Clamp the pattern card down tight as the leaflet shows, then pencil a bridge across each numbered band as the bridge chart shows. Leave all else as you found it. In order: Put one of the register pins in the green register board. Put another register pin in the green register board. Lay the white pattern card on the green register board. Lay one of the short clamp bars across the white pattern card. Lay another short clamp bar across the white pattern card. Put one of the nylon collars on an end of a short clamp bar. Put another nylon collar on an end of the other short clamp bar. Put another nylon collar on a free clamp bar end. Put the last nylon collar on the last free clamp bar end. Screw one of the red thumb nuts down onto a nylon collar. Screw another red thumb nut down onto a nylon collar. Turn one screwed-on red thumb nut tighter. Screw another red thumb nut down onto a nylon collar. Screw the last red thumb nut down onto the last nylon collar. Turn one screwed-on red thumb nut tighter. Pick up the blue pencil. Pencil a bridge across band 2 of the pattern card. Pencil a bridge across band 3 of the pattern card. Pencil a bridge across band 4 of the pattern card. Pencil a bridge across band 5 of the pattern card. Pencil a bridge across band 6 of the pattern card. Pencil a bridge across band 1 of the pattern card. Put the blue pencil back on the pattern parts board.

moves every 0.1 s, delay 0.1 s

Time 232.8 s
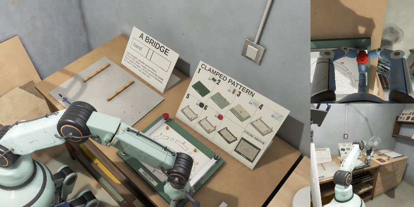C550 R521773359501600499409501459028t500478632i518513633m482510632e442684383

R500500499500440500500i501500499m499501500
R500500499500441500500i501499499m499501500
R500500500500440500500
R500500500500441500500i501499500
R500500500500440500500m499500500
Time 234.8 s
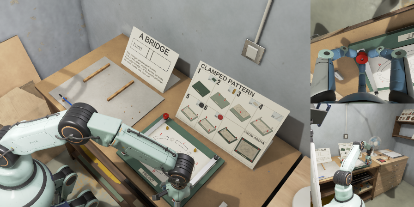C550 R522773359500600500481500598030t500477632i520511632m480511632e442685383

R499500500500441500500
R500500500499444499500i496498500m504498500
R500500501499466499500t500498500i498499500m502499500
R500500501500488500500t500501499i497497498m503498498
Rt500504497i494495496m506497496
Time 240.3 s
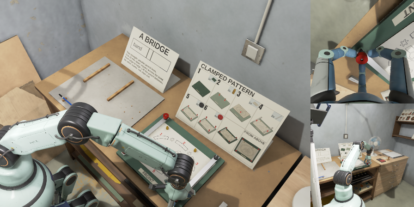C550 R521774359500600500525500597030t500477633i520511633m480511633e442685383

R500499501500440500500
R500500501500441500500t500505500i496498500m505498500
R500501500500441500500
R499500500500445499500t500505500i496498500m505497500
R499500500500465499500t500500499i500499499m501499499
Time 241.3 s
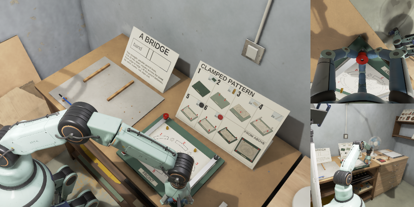C550 R521774359500600499413501549022t500480632i516510632m485509632e442685383

R501499500500525500500
R501499500500547500500
R500499500500558500500
R500499500500559500500
R500499499500559500500
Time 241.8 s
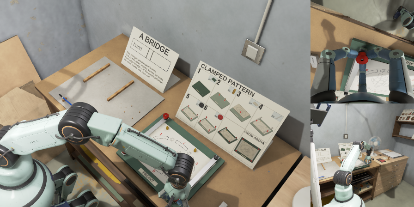C550 R522774359500600499464501593021t500481632i517509632m485510632e442685383

R500499499501560500500
R500499500501560500500
R500499500500560500500m506494496
R499499500500559500500
R499499500500560500500
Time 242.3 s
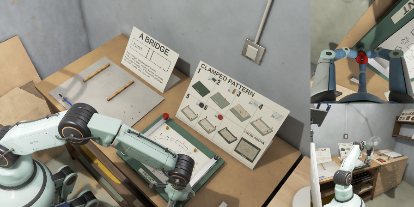C550 R522774359501600500568500573021t500481632i517509632m485509632e442685383

R499499500501560500500
R499499500501560500500
R499499500500559500500
R499499500500560500500
R499499500500560500500
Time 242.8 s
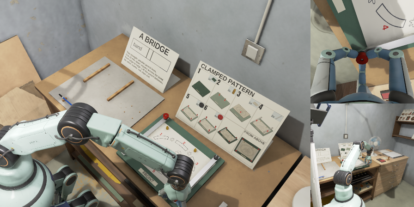C550 R522774359501600500596499471021t500481632i516510632m484509632e442685383

R499499501500560500500
R500499501500560500500
R500499501501560500500
R500499501501559500500
R500499501500560500500
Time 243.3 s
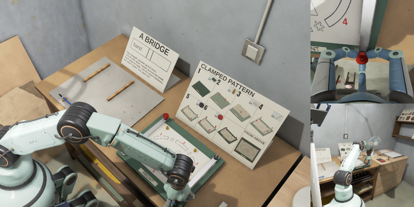C550 R521774358502600500514500401021t500481632i516510632m485509632e442685383

R500499501500559500500
R500499501500560500500
R501499501500559500500
R501499501500560500500t500504497i495495496m505496496
R501499501500560500500t500501499i498498499m502498499
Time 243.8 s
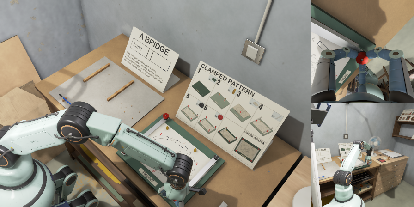C550 R521774359501600499418501443021t500481632i516510632m485509632e442685383

R501499501500555500500t500499500i501500500m499500500
R501500501500535500500t500497500i502502500m497501500
R500500500500512500500t500497500i502502500m497501500
R500500500
Rm498501500
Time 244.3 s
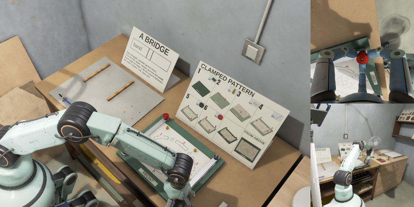C550 R521774359501600499400501505028t500477632i519512633m482511633e442685383

R500498500t500495500i504502500m495503500
R500488500i504502500
R498477502m496502500
R487471513i502501500
R474472526
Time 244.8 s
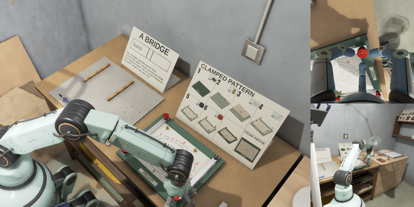C550 R519766361501600499400501504038t500472632i523514633m477514633e438679385

R463481538
R456490545500500501500
R454494548
R453495548
R456496543501500501500
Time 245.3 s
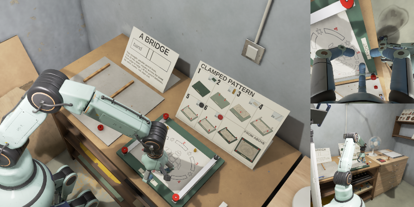C550 R496759385502600499400502504039t500472632i524514633m476514633e418660399

R468497529502499501500
R485499513
hold
hold
hold
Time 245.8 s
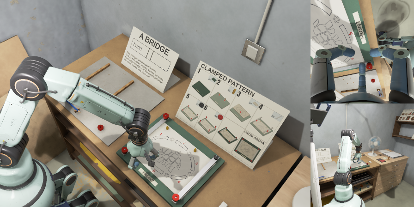C550 R488759392501600501400501503039t500472632i524514633m476514633e411656403

R494499506500493500500
R488497514500484500500
R480495522500475500500
R475495528500467500500
R470494532500461499500
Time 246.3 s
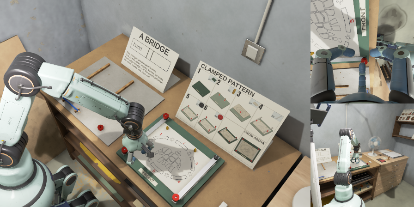C550 R480757401501600500405501468039t500472632i524514633m476514633e404652406

R468493534500458500500
R467493535500457500500
R467495536500457500500
R467498536500457500500
R467500535500458500500
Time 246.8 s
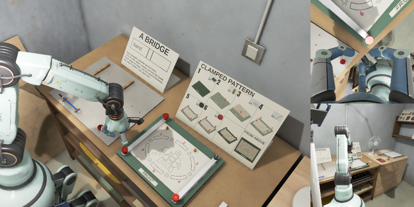C550 R462755420502600500457501410039t500472632i524514633m476514633e388647408

R467502536500457501500
R467504536501458501500
R468506535501457501500
R471509531500458500500
R477516526500458500500
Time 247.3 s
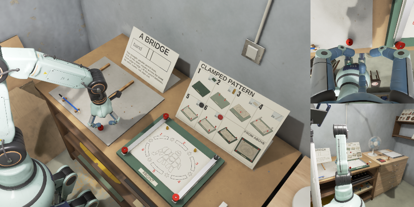C550 R445757439502600500535499406039t500472632i524514633m476514633e380645407

R482524520501458501500
R489530513501461501500
R494531506500467501500
R498527502500475500500
R500520501501482500500
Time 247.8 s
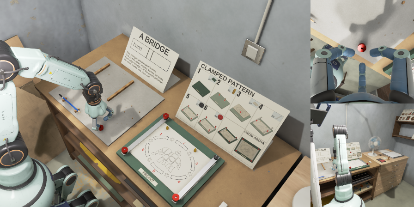C550 R439772445501600500585499448039t500472632i524514633m476514633e387648412

R500510500501490500500
hold
hold
hold
R500509499
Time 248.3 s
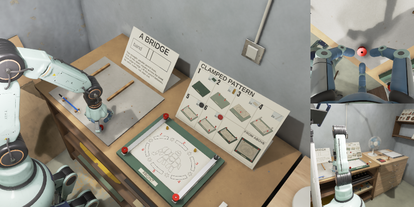C550 R439774445501600501590500456039t500472632i524514633m476514633e389648413

R499517499499501500500
R500518499
R500514500
R500508500
hold
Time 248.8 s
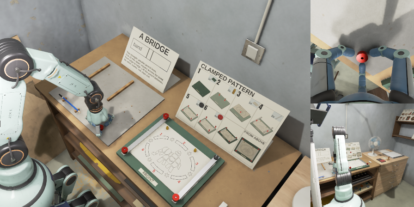C550 R439782445501600500589499455039t500472632i524514633m476514633e394651417

hold
Rt500506500i496497500m505497500
hold
Rt500505500i496497500
Rt500503500i496498500m505497500
Rt500502500i496498500m505497500
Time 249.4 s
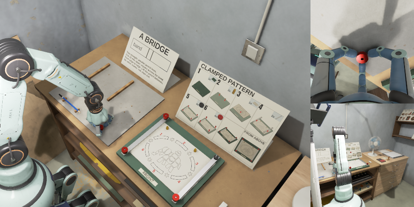C550 R439782445501600500589499455028t500478632i520511633m481511633e394651417

Rt500503500i496498500m505497500
Rt500499500i499500499m501500499
Rt500501498i497498497m503498497
Rt500503497i493496495m507496495
Rt500505497i492495495m509495495
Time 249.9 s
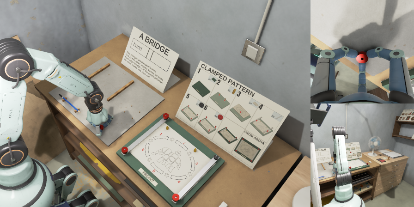C550 R439782445501600500589499455024t500479632i517510632m484509632e394651417

hold
Ri493497497m507496496
hold
hold
R500489500
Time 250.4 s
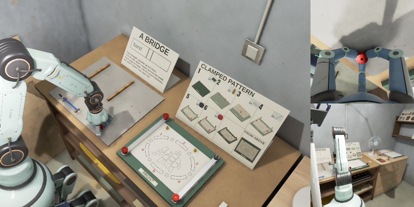C550 R439782445501600500589499455022t500479631i517509632m484508632e394651417

R500475500
R502461500
R508454500
R528462501500500500500
R548475503
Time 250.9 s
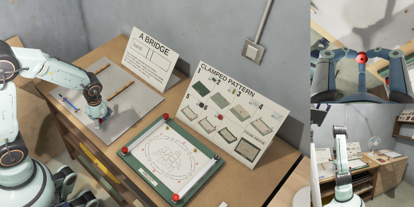C550 R442765445502600501589499455022t500479631i517509632m484508632e385647410

R557486503
R552493502
R539496501
R527497501
R514499501
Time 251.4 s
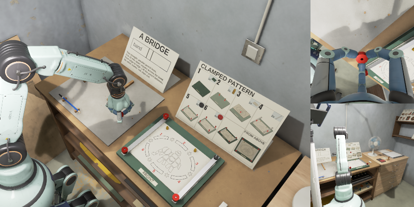C550 R467758446501600501589500455022t500480631i517509632m484508632e399652416

hold
R500500500
hold
hold
B500498500
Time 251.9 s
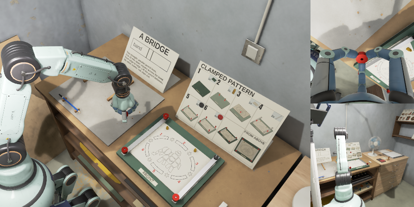C550 R469758446501600500589499455022t500479631i517509632m484508632e399653416

B500494500
B500488500
B500484500
B500480500
B500476500
